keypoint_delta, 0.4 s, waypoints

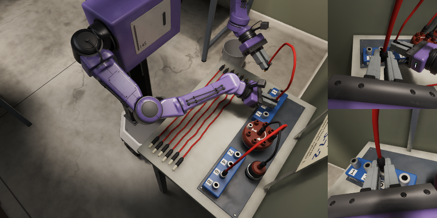R 410 771 473, 90 41 -16, -18 0 -98, 14. L 388 693 606, 51 43 -74, -82 0 -57, 14. Base. Camera 867, -4 86 51, 100 4 0

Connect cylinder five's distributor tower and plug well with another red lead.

R506523496490514485494514513 L502500499511501508488501492 B500500500
